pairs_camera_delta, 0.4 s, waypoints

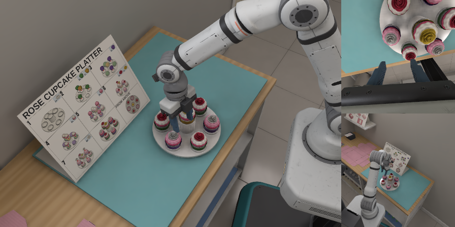R 39 28 1136, 17 70 69, 69 -59 42, 53. Camera 1096, -1 -60 -80

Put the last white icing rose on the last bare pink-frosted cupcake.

position x=+48 y=-36 z=-72 rotation rx=+4.9 ry=-3.0 rz=+4.0 grip=+26
